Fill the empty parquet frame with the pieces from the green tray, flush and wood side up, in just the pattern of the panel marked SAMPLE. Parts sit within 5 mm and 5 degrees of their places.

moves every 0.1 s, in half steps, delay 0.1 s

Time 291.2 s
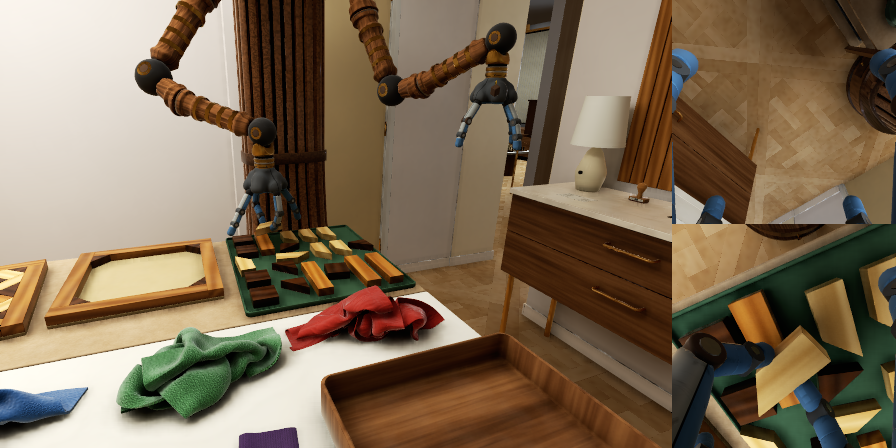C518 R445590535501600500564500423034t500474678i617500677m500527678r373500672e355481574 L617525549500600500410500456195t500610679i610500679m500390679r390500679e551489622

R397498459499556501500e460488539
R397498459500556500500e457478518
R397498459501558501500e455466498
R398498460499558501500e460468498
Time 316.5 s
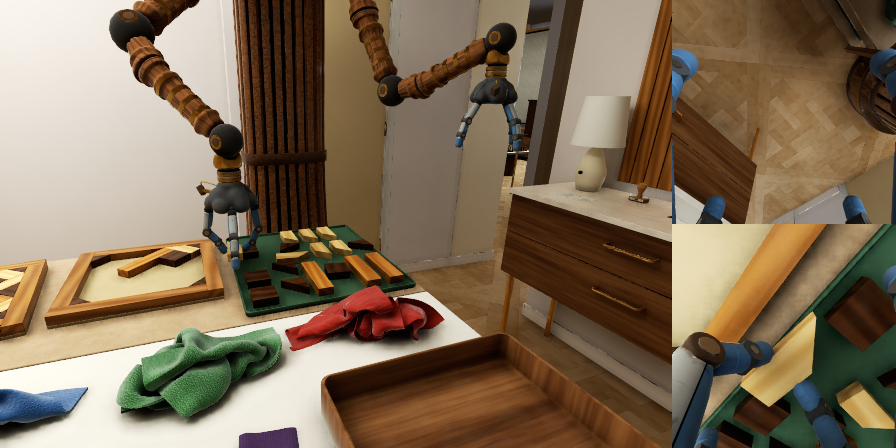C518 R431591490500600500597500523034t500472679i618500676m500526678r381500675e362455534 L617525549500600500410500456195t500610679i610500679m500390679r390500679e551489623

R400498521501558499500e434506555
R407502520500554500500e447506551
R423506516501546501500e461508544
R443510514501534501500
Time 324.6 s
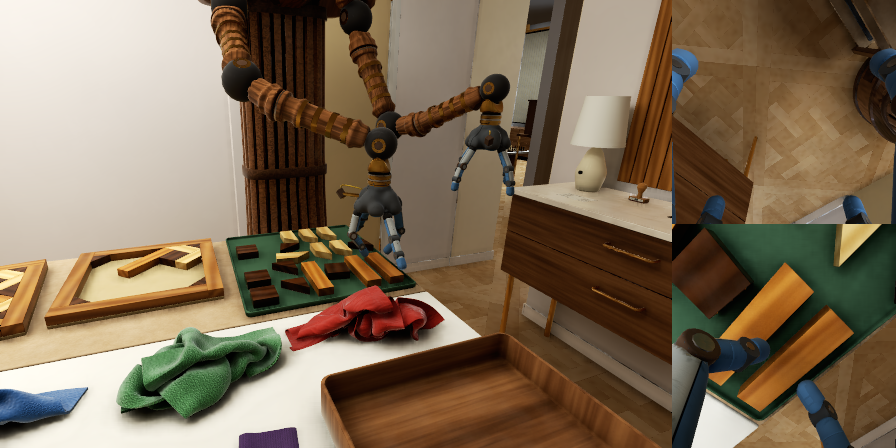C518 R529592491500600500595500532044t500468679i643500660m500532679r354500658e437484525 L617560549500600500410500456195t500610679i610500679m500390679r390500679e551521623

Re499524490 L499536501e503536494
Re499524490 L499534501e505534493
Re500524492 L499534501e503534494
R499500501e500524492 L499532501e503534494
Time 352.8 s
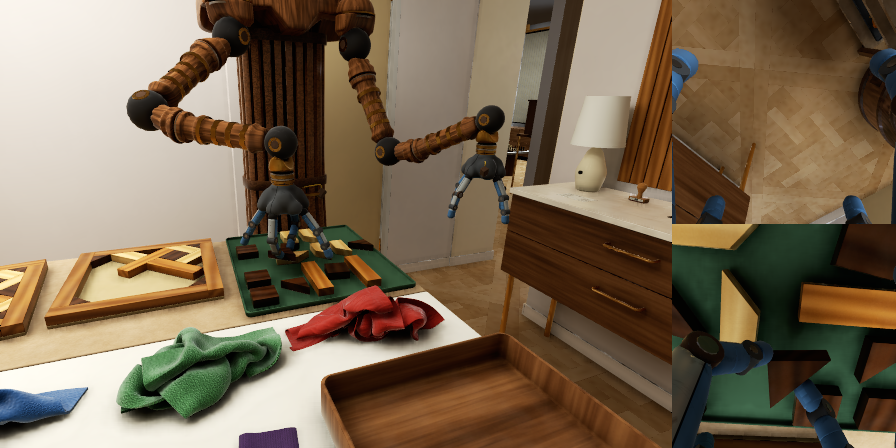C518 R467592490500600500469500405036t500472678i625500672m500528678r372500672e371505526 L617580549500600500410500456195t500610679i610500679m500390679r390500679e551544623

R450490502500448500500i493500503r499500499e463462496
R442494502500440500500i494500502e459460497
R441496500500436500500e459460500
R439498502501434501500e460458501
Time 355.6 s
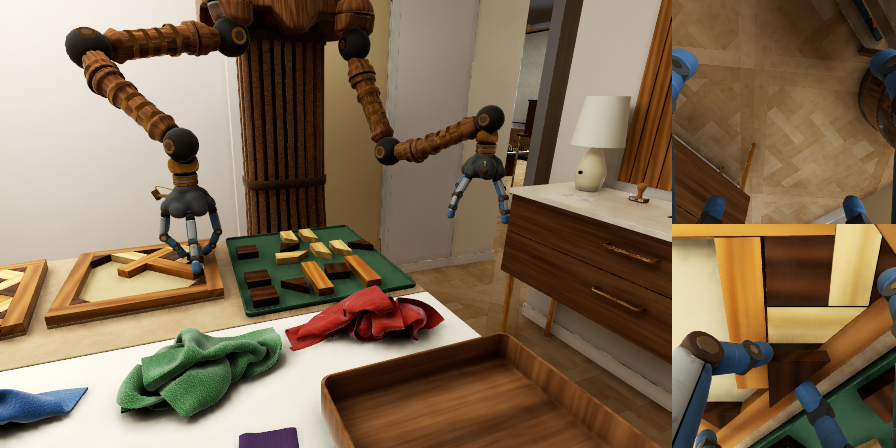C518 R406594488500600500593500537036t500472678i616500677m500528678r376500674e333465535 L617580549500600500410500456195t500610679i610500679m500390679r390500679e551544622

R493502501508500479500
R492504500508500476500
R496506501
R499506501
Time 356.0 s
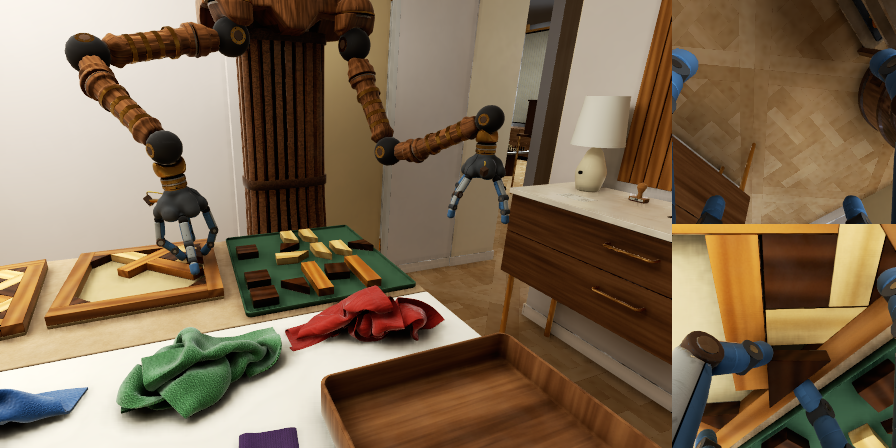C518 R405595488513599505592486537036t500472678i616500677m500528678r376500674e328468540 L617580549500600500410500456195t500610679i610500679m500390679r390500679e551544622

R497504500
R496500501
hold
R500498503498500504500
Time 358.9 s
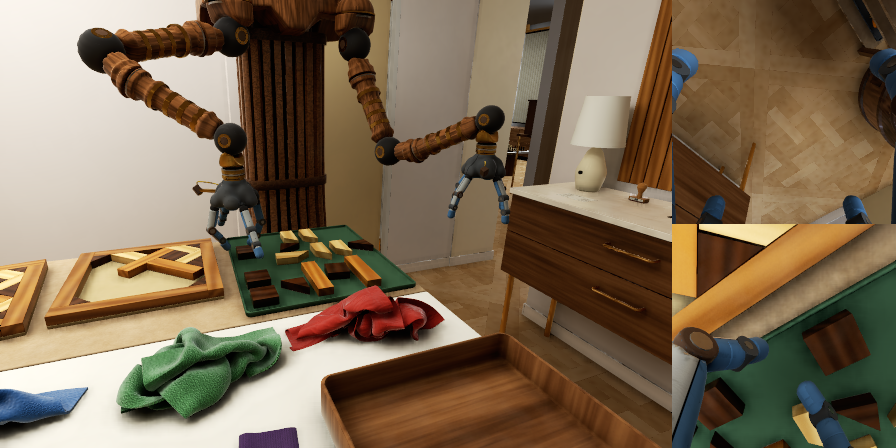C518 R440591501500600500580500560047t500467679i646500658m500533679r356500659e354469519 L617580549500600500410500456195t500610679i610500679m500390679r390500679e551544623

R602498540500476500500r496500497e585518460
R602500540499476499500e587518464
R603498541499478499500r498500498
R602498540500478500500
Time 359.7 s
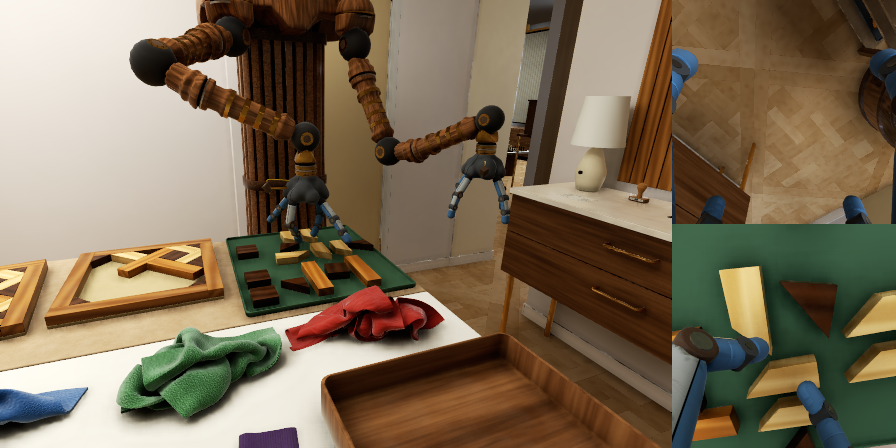C518 R485591518499600500554500584047t500467679i646500658m500533679r354500657e395476507 L617580549500600500410500456195t500610679i610500679m500390679r390500679e551544623

R602498540501476499500e602514496
R597500538501478499500e599514502
R590500537499480499500e596514507
R581502532499482499500e586514511
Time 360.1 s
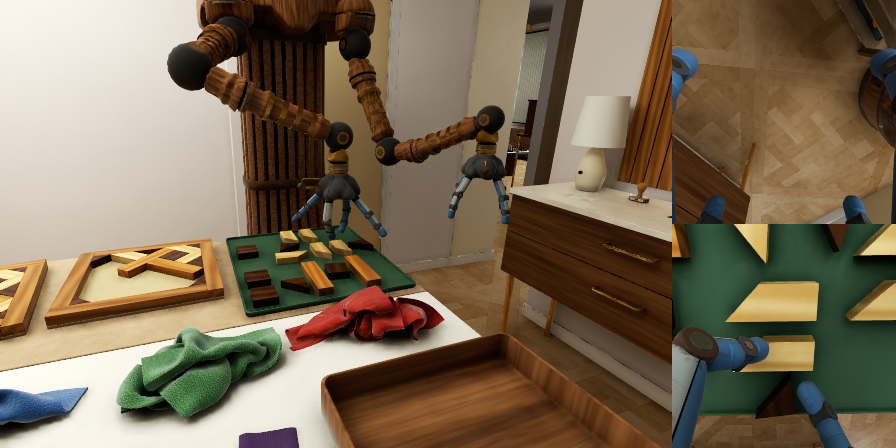C518 R505592526499600501540500591047t500467679i646500658m500533679r354500657e413478507 L617580549500600500410500456195t500610679i610500679m500390679r390500679e551544623

R565508527499486499500e567512512
R546512520500490497500e550512511
R528514513500492497500e531514510
R511512506
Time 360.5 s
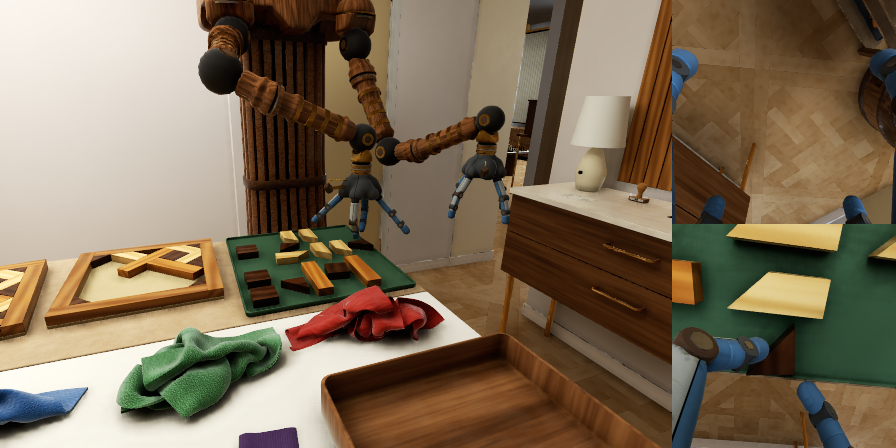C518 R521594532499600500529500596047t500467679i646500658m500533679r354500657e429480509 L617581549500600500410500456195t500610679i610500679m500390679r390500679e551544623

R503506503
hold
hold
hold
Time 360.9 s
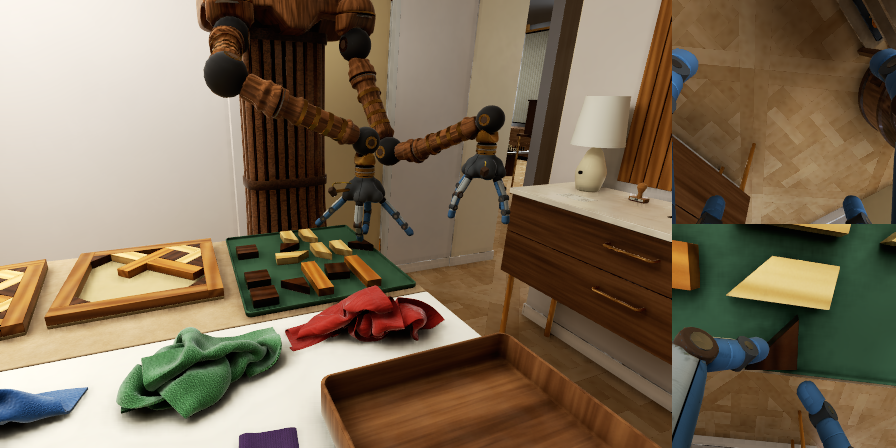C518 R523595532500600500528500596047t500467679i646500658m500533679r354500657e430481510 L617580549500600500410500456195t500610679i610500679m500390679r390500679e551544623

hold
R496498501
R494500500
hold
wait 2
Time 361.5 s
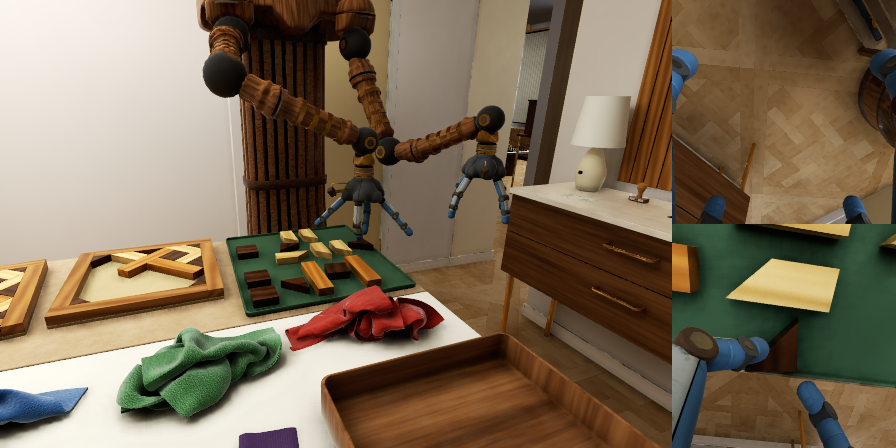C518 R522596532500600500528500596047t500467679i646500658m500533679r354500657e430482510 L617580549500600500410500456195t500610679i610500679m500390679r390500679e551544623

R499504501
R499512501
R499520501
R499524501
R499518501
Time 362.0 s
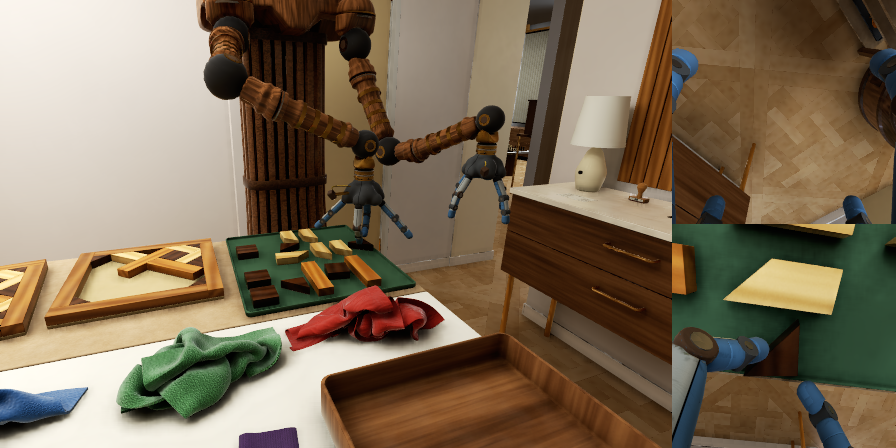C518 R522598532500600500528500596047t500467679i646500658m500533679r354500657e430483511 L617580549500600500410500456195t500610679i610500679m500390679r390500679e551544623

R500510500
R499504501
hold
hold
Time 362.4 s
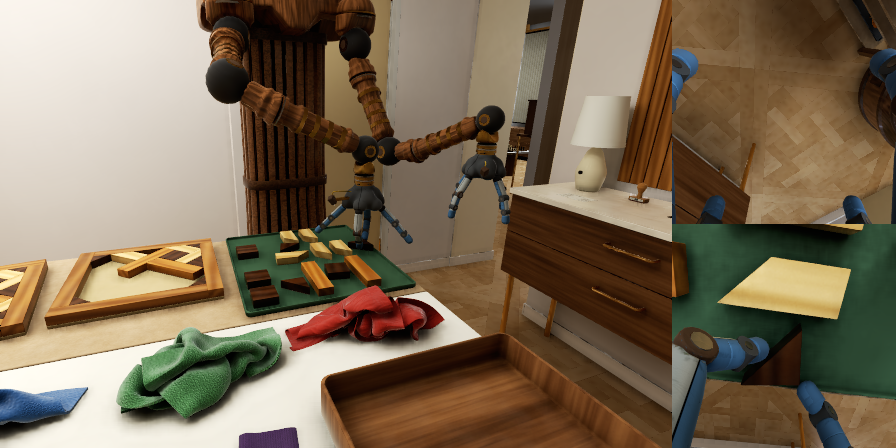C518 R522602532500600500528500596046t500467679i646500658m500533679r354500657e431485512 L617580549500600500410500456195t500610679i610500679m500390679r390500679e551544623

Rt500502500m500497500
Rt500504500m500495500
Rt500504500
Rt500504500m500496500
Rt500502499m500496498
Rt500506497i497500503m500489495r505500505
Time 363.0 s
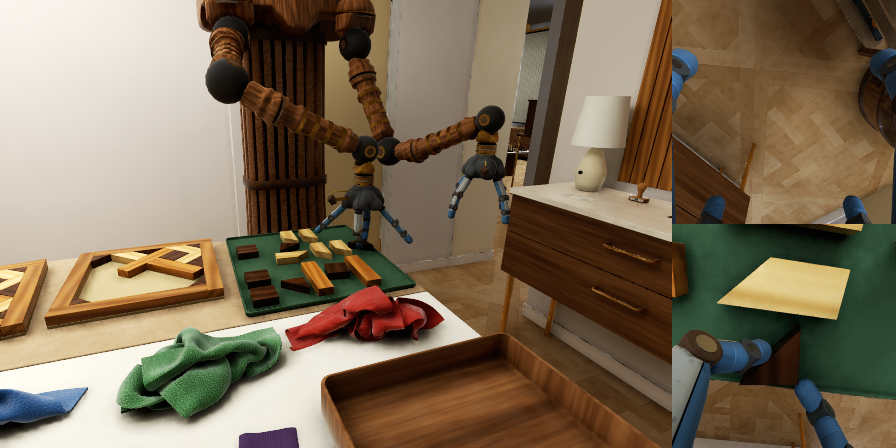C518 R522602532500600500528500596040t500470679i646500658m500529679r354500657e431485512 L617580549500600500410500456195t500610679i610500679m500390679r390500679e551544623

R499500501t500510494i493500506m500483491r507500506
Rt500511494i492500507r508500506
R499496501t500511495i492500506m500483492r508500506
R499490501i492500506r508500506
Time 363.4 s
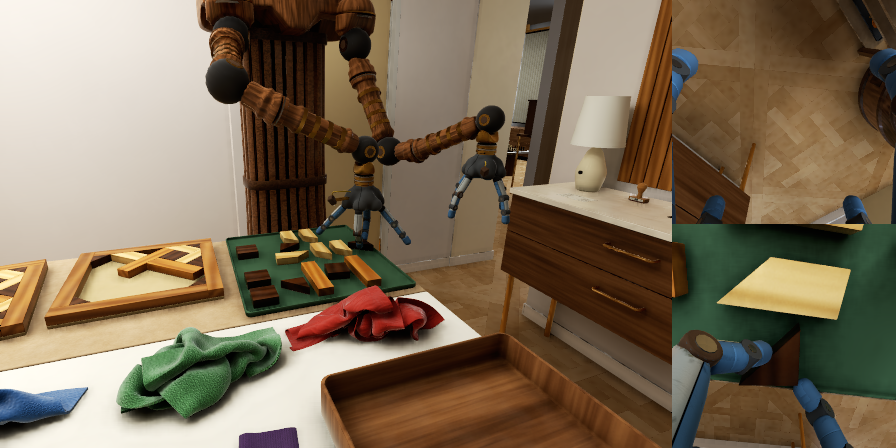C518 R522602532500600500528500596037t500471678i641500662m500527678r360500663e431485512 L617580549500600500410500456195t500610679i610500679m500390679r390500679e551544623

R499480501i492500506r508500505
R497470500i492500505r508500505
R496464501500502500500i492500505r508500505e498478491
R489466499500506500500i496500503r508500505
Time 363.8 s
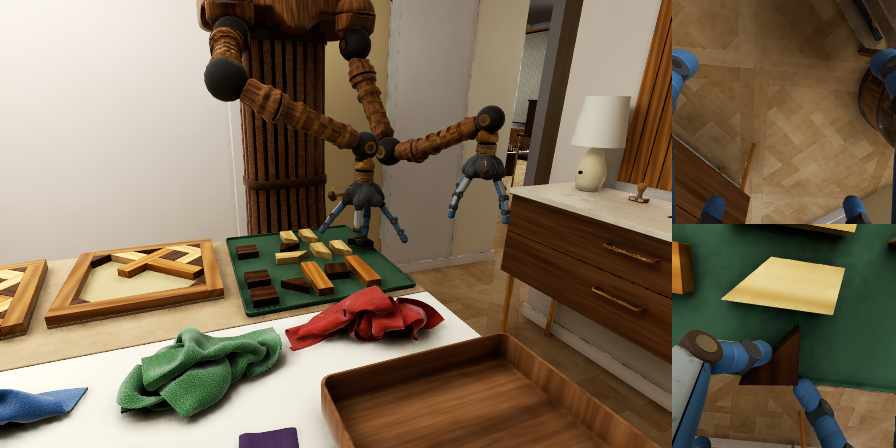C518 R522597532500600500528500596037t500471678i630500670m500527678r371500670e430482510 L617581549500600500410500456195t500610679i610500679m500390679r390500679e551544623

R476472498500510500500i494500503r509500505
R455478492500518500500
R434482490500528500500t500512495i501500499m500484493r506500503
R414488489500538500500r505500502e420494492
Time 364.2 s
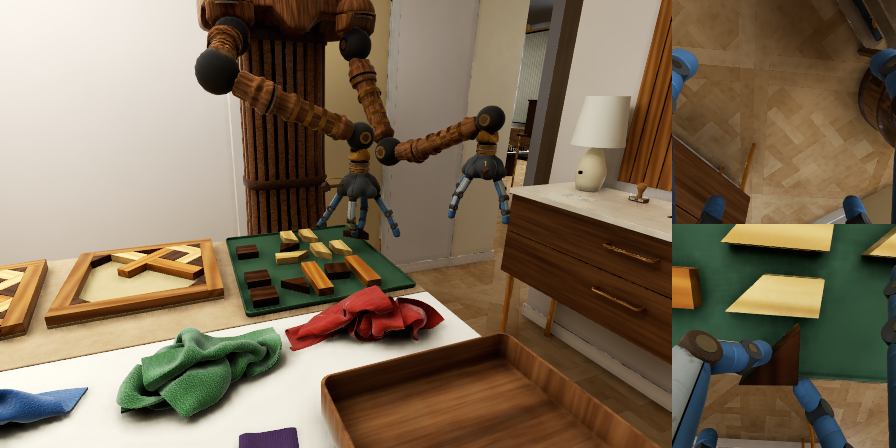C518 R515591531500600500539500592037t500471678i620500677m500527678r380500675e419480508 L617581549500600500410500456195t500610679i610500679m500390679r390500679e551544623

R397494485501544501500
R389496482501548501500
R386500482501550501500
R386500482500550500500e384504519
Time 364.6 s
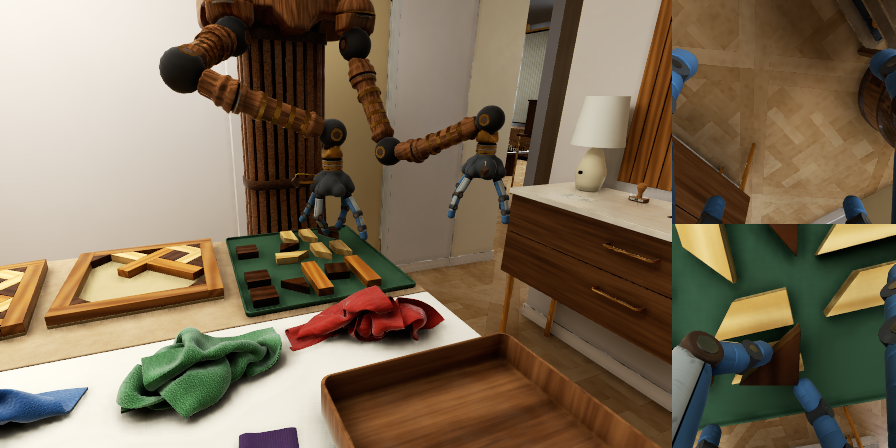C518 R492590527500600500569500573036t500472678i624500674m500528679r384500677e394480509 L617580549500600500410500456195t500610679i610500679m500390679r390500679e551544623

R386500482500552500500e387500525
R385498484501552501500
R386498482501550501500
R386500482500550503500
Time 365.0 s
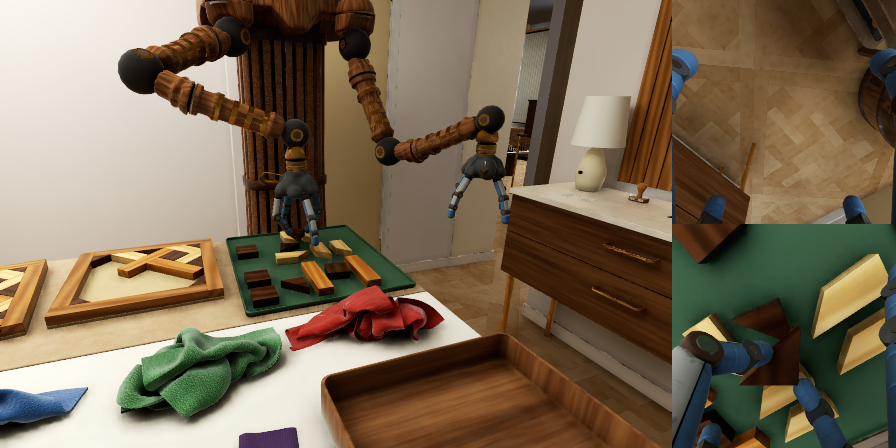C518 R470590523501600500590499544036t500472678i624500674m500528679r384500677e373480514 L617580549500600500410500456195t500610679i610500679m500390679r390500679e551544623

R387500484500550503500e400494551
R387498484501550501500e403490557
R386500482501550501500e402492565
R387500484499550501500e409494570
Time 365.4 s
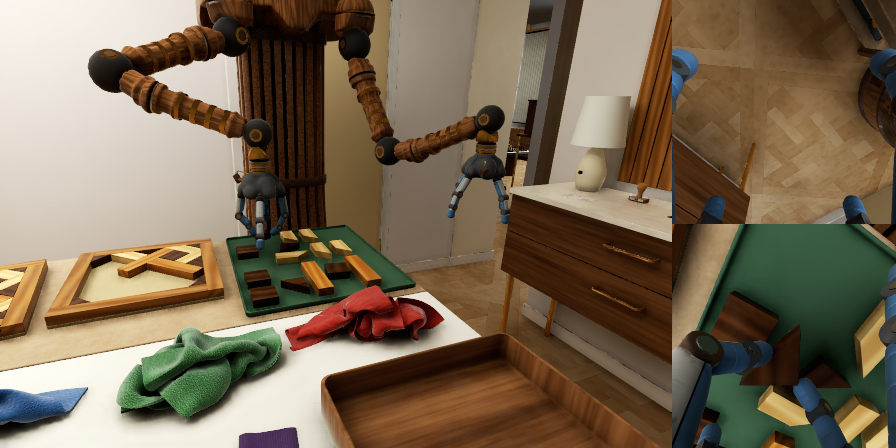C518 R444590518501600500600499506036t500472678i624500674m500528679r384500677e348479526 L617580549500600500410500456195t500610679i610500679m500390679r390500679e551544623

R387498484499552501500e417492573
R386498482501552501500
R386498482501550501500
R389498482499550501500
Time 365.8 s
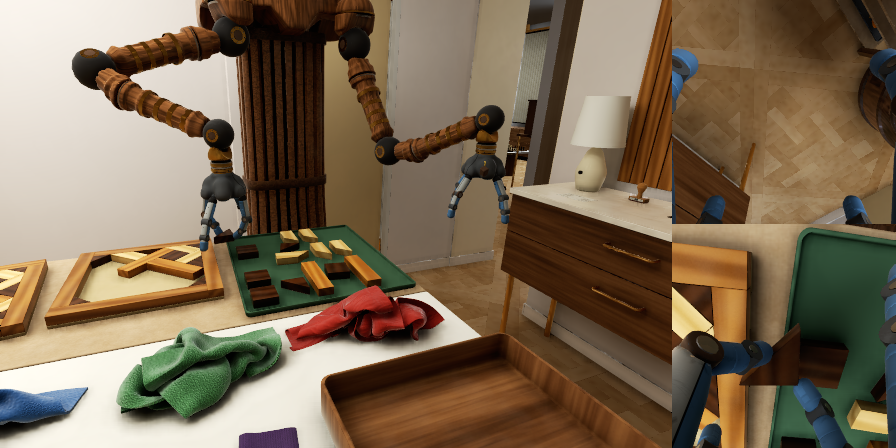C518 R419590514501600500594500466036t500472678i624500674m500528679r384500677e328477544 L617580549500600500410500456195t500610679i610500679m500390679r390500679e551544622

R390498484499550501500
R387498484501550501500e454490569
R387498484501550501500e462490565
R395500483499548501500e467494562
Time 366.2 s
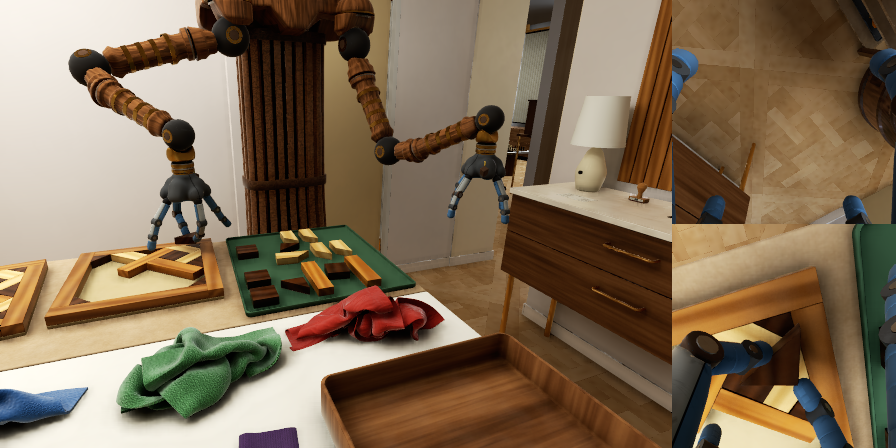C518 R390590509500600501570500429036t500472678i624500674m500528679r384500677e312475566 L617580549500600500410500456195t500610679i610500679m500390679r390500679e551544622

R403502486499544501500e476498551
R420506489499536501500
R441508492499526501500
R463510496500516503500
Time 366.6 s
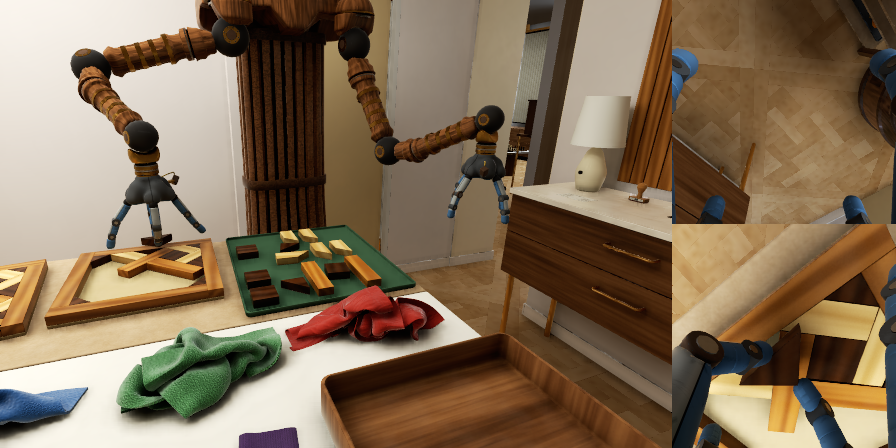C518 R370591506500600500545500411036t500472678i624500674m500528679r384500677e307475577 L617580549500600500410500456195t500610679i610500679m500390679r390500679e551544622

R480510499500510503500
R493506501
hold
R500498503
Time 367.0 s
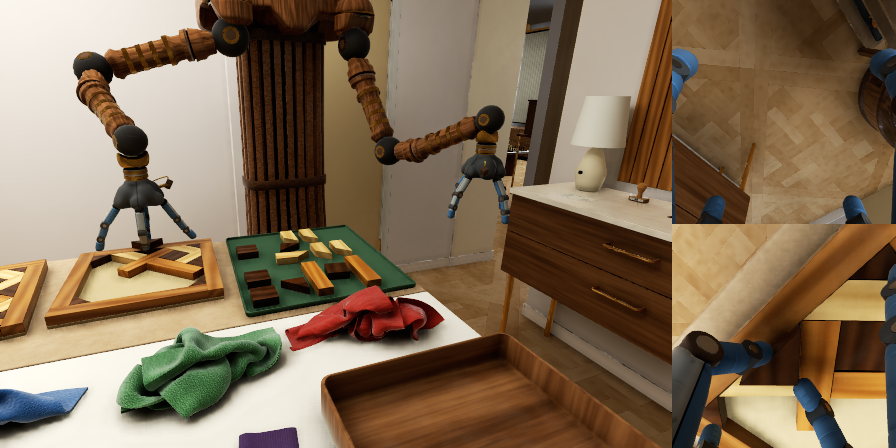C518 R366594505499600500539500408036t500472678i624500674m500528679r384500677e307476577 L617580549500600500410500456195t500610679i610500679m500390679r390500679e551544622

hold
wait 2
R504498502
R506496503
hold
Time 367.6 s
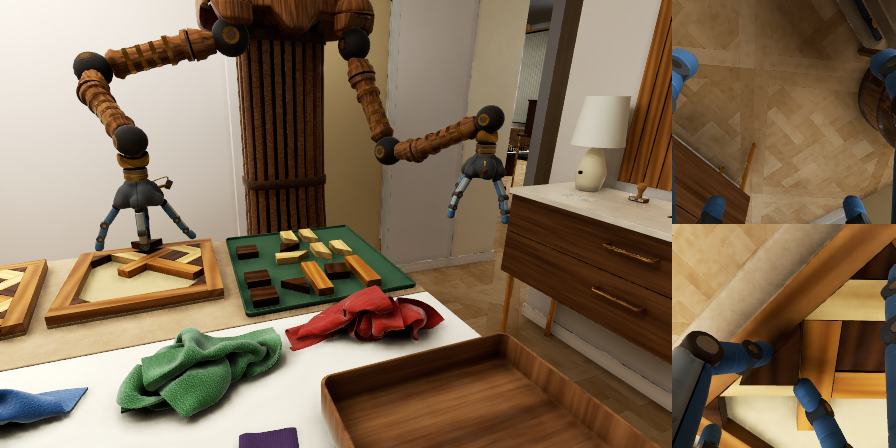C518 R366594505499600500539500408036t500472678i624500674m500528679r384500677e307477577 L617580549500600500410500456195t500610679i610500679m500390679r390500679e551544622

R500498503499500499500
hold
hold
R503500500508500503500
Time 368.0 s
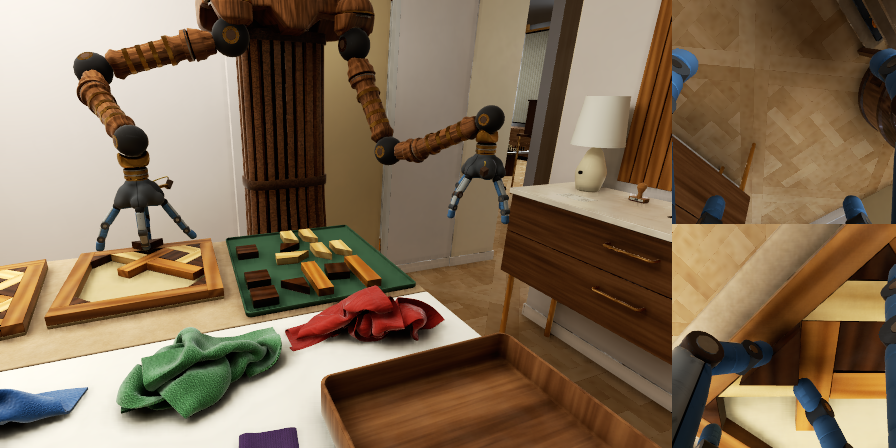C518 R366594505500600500539500408036t500472678i624500674m500528679r384500677e307477578 L617580549500600500410500456195t500610679i610500679m500390679r390500679e551544622

R506502495522500509500t500511495m501483492
R506504492522500509500
R504506496513500505500
R503506500
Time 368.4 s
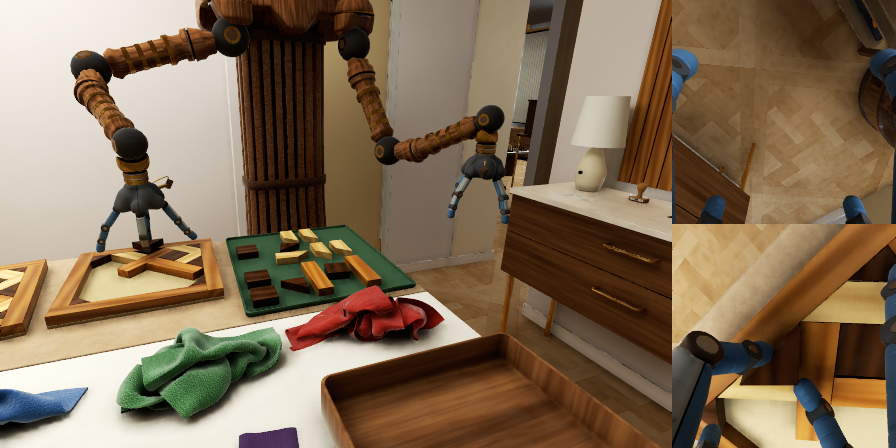C518 R367594504495599511539512409036t500472678i624500674m500528679r384500677e311476568 L617580549500600500410500456195t500610679i610500679m500390679r390500679e551544622

R501502499
R503500497
hold
R503500500496500498500
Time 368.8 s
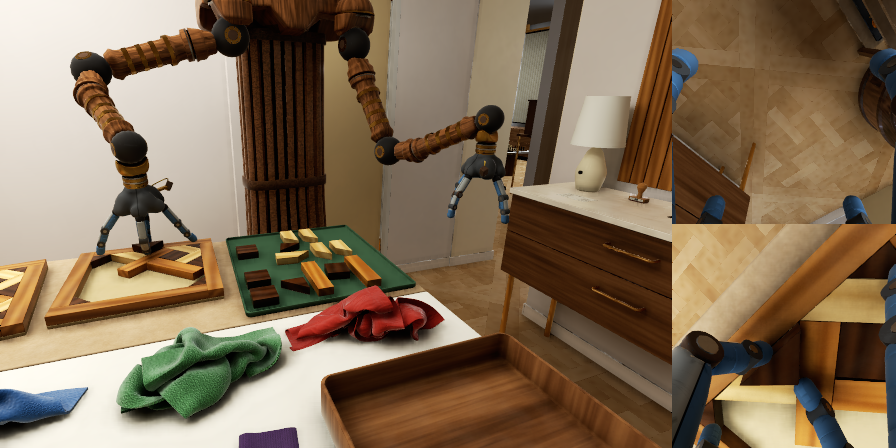C518 R367596503495599513539514409036t500472678i624500674m500527679r384500677e313477566 L617580549500600500410500457195t500610679i610500679m500390679r390500679e551544623

R500502503487500495500
R498502510480500493500e483502540
R497504511483502494500e484506542
R497502508487502495500e490508531
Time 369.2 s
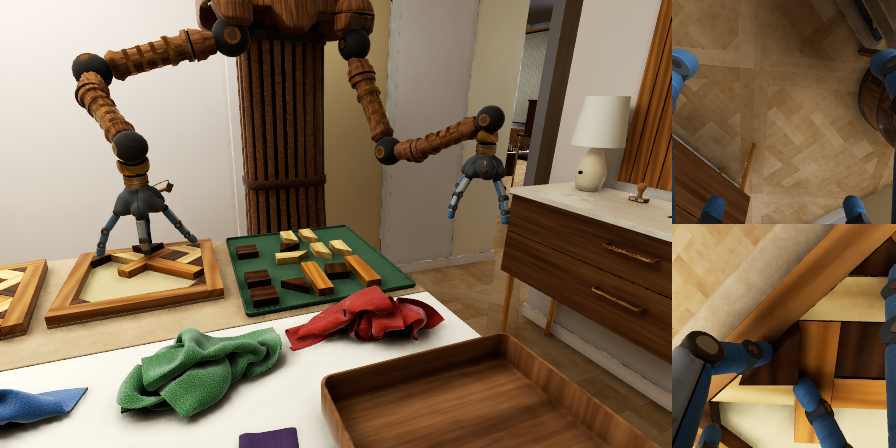C518 R367597503498600505539506408036t500472678i624500674m500527679r384500677e310478572 L617580549500600500410500457195t500610679i610500679m500390679r390500679e551544622

Re495504515
R500498503
hold
hold
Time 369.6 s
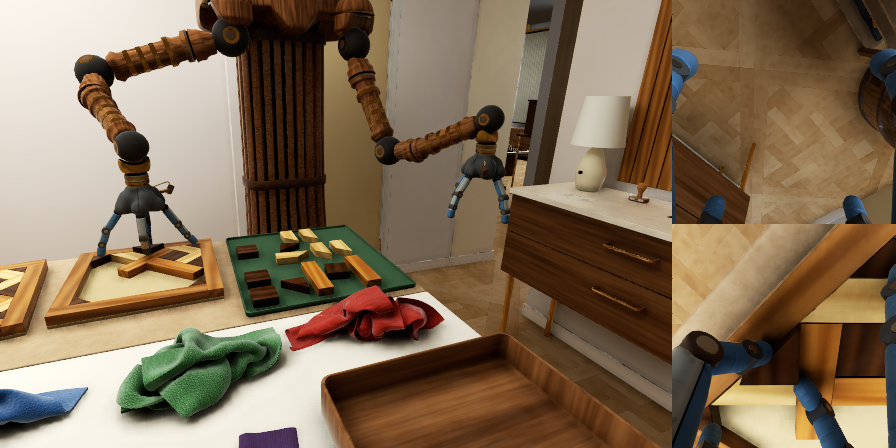C518 R367597504500600500538500408036t500472678i624500674m500527679r384500677e308479576 L617580549500600500410500456195t500610679i610500679m500390679r390500679e551544622

hold
hold
hold
R500498503
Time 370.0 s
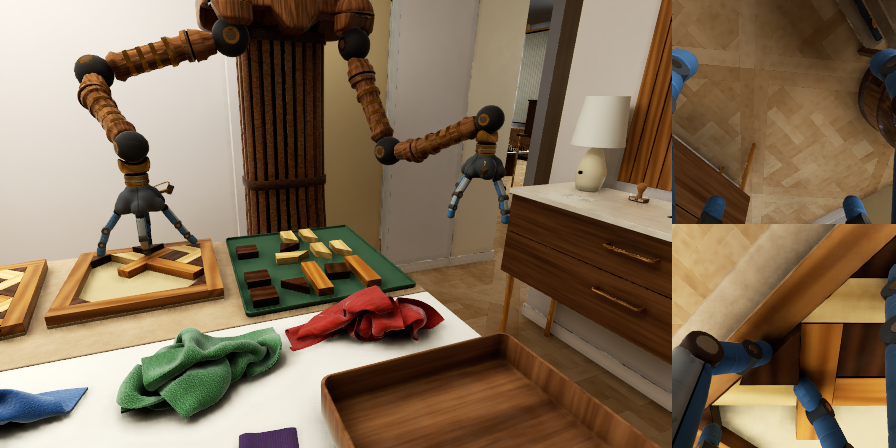C518 R366597504500600500538500407036t500472678i624500674m500527679r384500677e308479576 L617580549500600500410500456195t500610679i610500679m500390679r390500679e551544622

hold
Rm499484492
hold
Rt500510495m499486493
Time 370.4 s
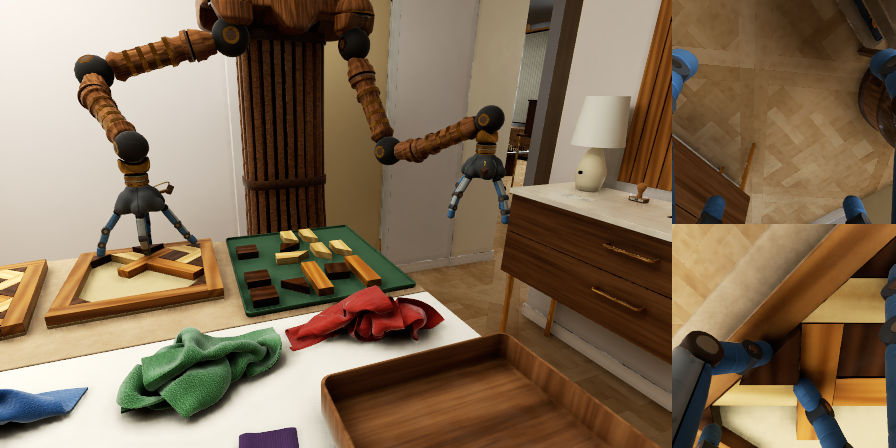C518 R366597504500600500538500407036t500472678i624500674m500527679r384500677e308479577 L617580549500600500410500456195t500610679i610500679m500390679r390500679e551544622

Rt500504498i502500499m500494497
Rt500499500i501500500m501500500
Rm501501500
R500496503t500498500m500501500
R500490503t500498500i499500500m500502500
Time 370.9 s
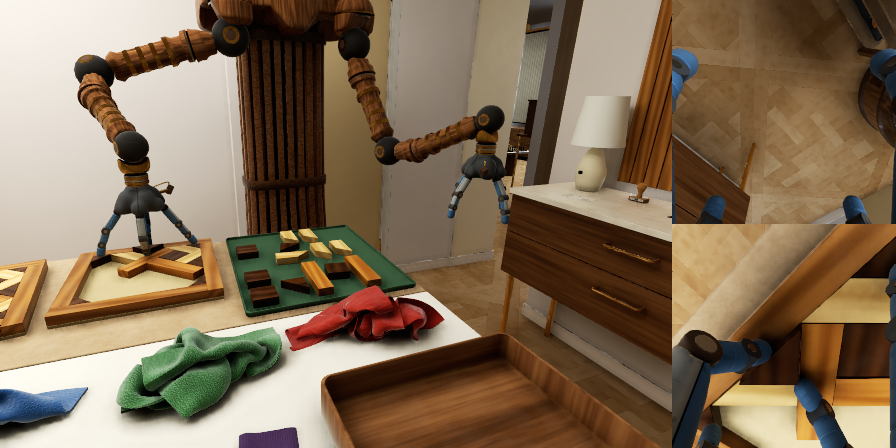C518 R366597504500600500538500408040t500470679i624500674m500529679r384500677e308479577 L617580549500600500410500456195t500610679i610500679m500390679r390500679e551544622

R503482503t500495500i503500498m500505500r494500497
R508480500t500490500i513500492m500511500r484500491
R520480495t500490500i516500489m500512500r483500491
R537482488i516500488r483500490
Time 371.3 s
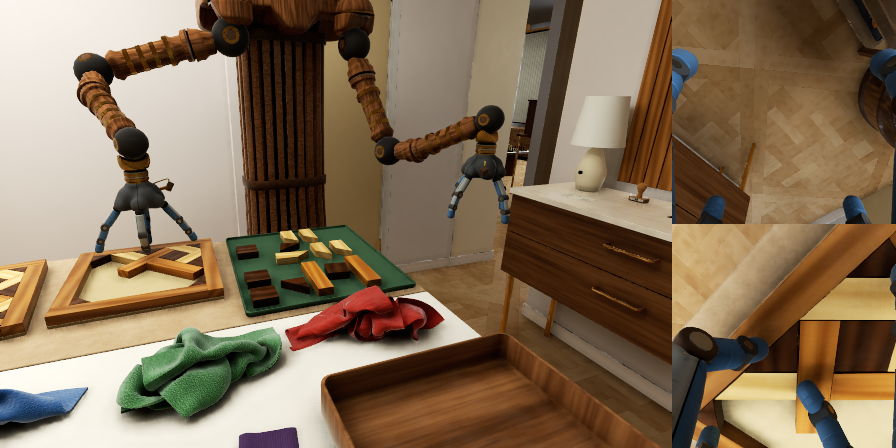C518 R367595504500600500538500407049t500465679i627500672m500533679r379500674e308477577 L617580549500600500410500456195t500610679i610500679m500390679r390500679e551544622

R555486480i511500491r486500491
R575490472i507500494r488500490
R591492466i504500496r491500493e543520425
R601496462e552520417
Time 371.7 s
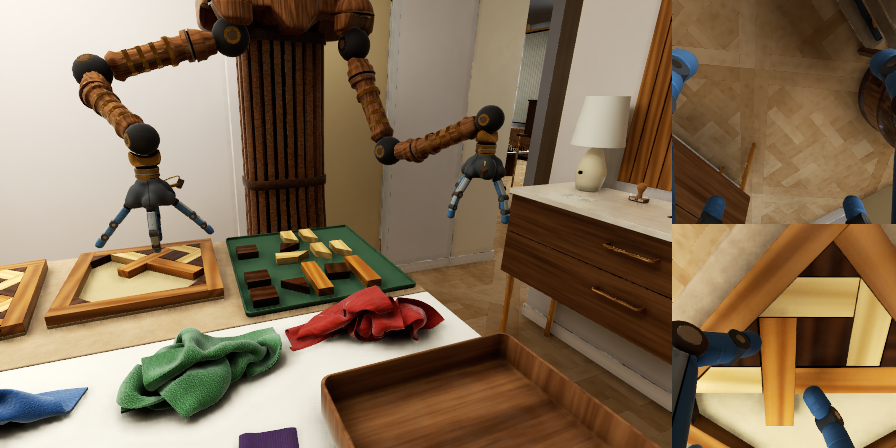C518 R379592499500600500538500407065t500458679i643500660m500542679r358500662e312479568 L617580549500600500410500456195t500610679i610500679m500390679r390500679e551544622

R605498461500502500500r497500497
R605496461i501500499r496500496
R604498462
R605498461r497500497e574520424
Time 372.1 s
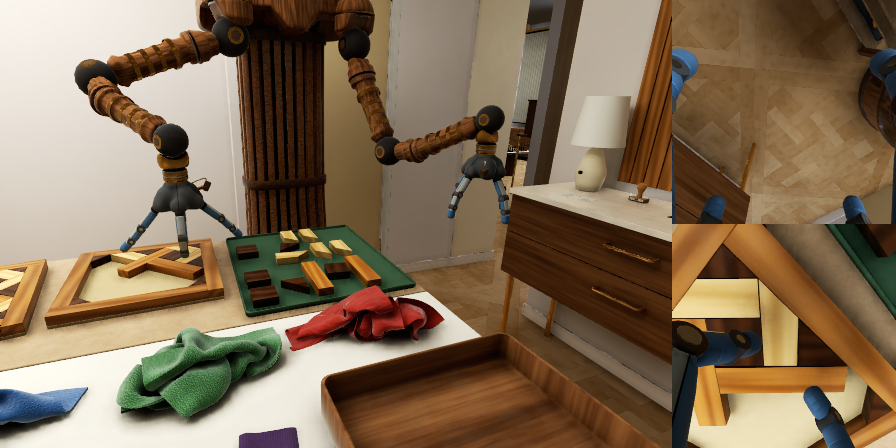C518 R402591490500600501537501407065t500458679i645500658m500542679r358500661e325485551 L617580549500600500410500456195t500610679i610500679m500390679r390500679e551544622

R605498461499502499500e580518427
R605496461e584518432
R605496461r497500497e588516436
R601500462e588514442
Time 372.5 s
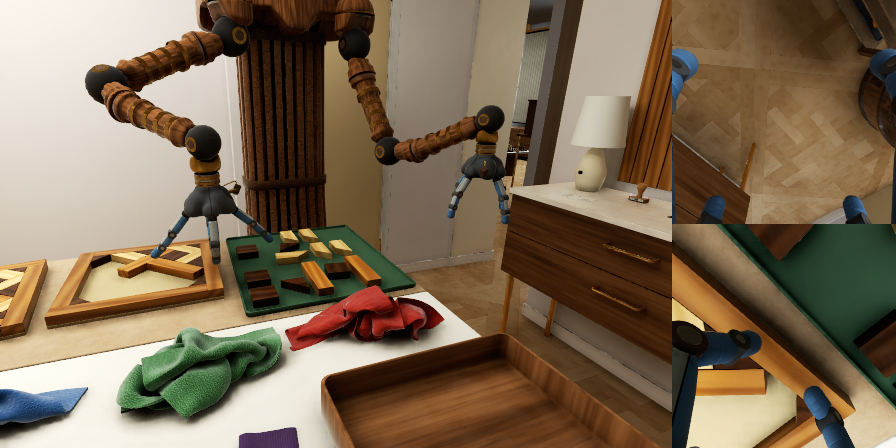C518 R425591481500600501536501407065t500458679i645500658m500542679r359500662e342489535 L617580549500600500410500457195t500610679i610500679m500390679r390500679e551544623

R592502464r497500497
R576504471497502500500r497500497
R560508480r494500494
R540512488
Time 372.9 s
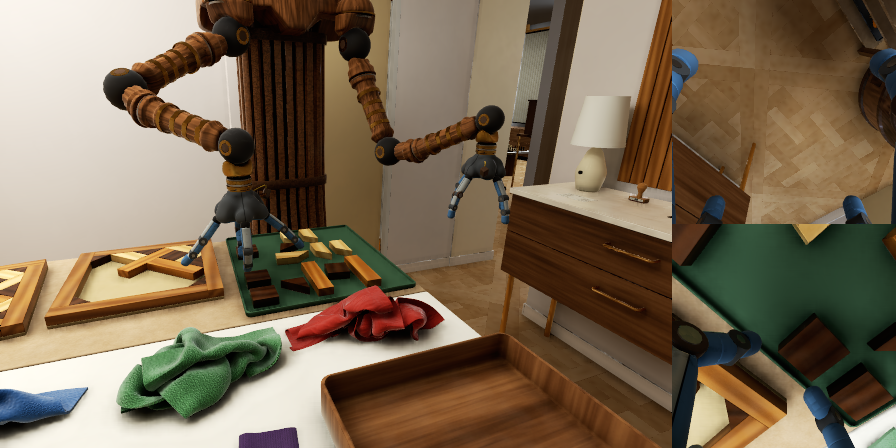C518 R446592472500600501535501406065t500458679i645500658m500542679r361500664e360491524 L617580549500600500410500456195t500610679i610500679m500390679r390500679e551544623

R522514494
R509508498
hold
hold
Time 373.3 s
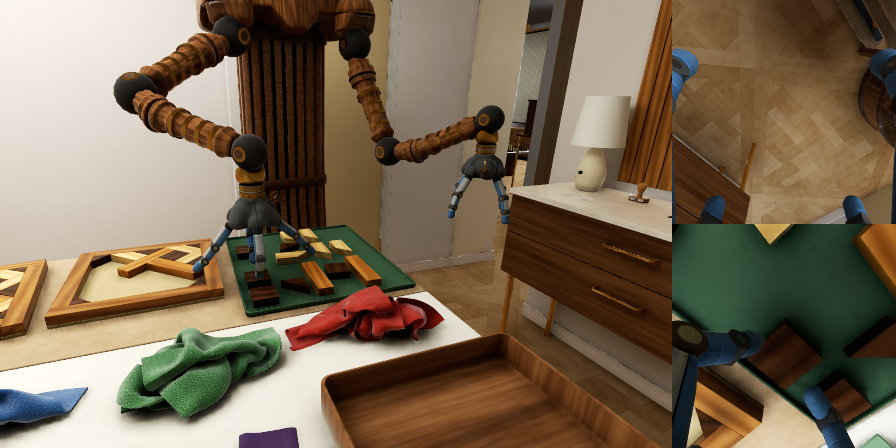C518 R452595470500600500535500406065t500458679i645500658m500542679r360500663e366494522 L617580549500600500410500457195t500610679i610500679m500390679r390500679e551544623

R500506503
R500514503
R500520503e513506496
R500522503
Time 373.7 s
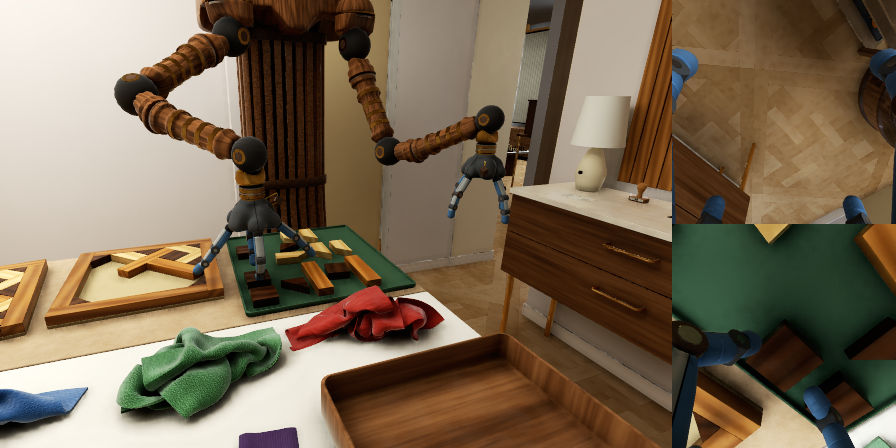C518 R452597470500600500535500406065t500458679i645500658m500542679r360500663e367495522 L617580549500600500410500456195t500610679i610500679m500390679r390500679e551544623

R500516503
R500510503
R500504503
hold
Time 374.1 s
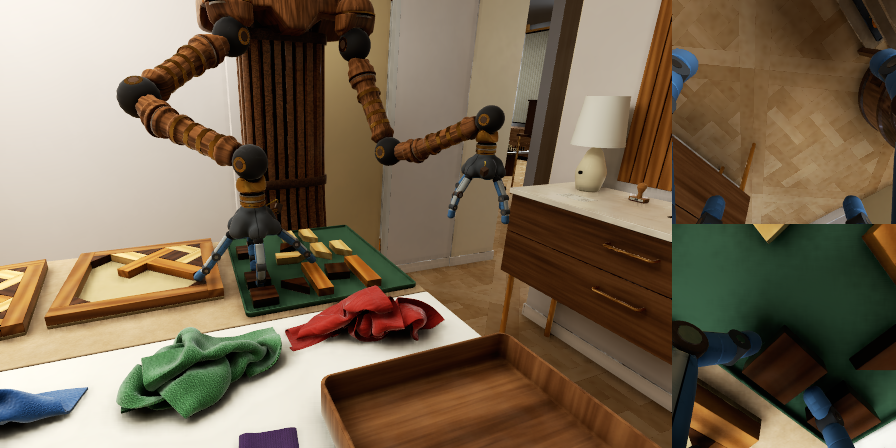C518 R452601470500600500535500406065t500458679i645500658m500542679r360500663e368496523 L617580549500600500410500456195t500610679i610500679m500390679r390500679e551544623

hold
hold
Rt500505500m500494500
hold
hold
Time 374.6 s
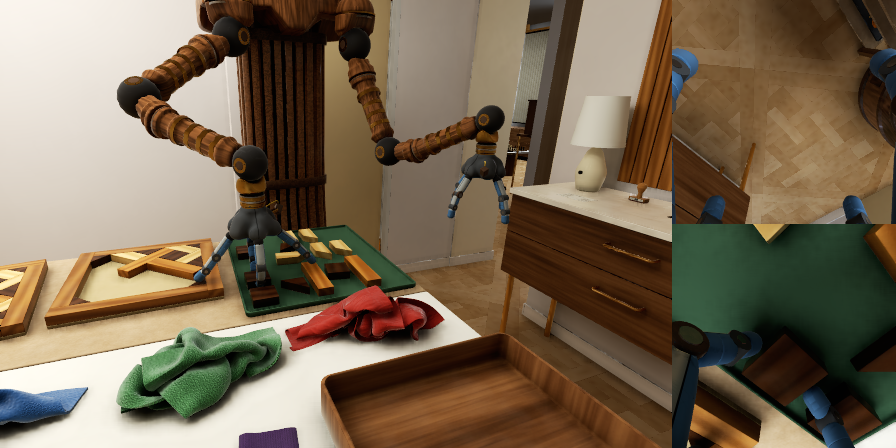C518 R452602470500600500535500406059t500461679i645500658m500539679r360500663e368496523 L617580549500600500410500456195t500610679i610500679m500390679r390500679e551544623

Rt500501500m500497499r494500495
Rt500505498i497500503m500491496r496500497
Rt500510495i494500505m500485493r501500501
Rt500512495i492500506m500483493r507500506
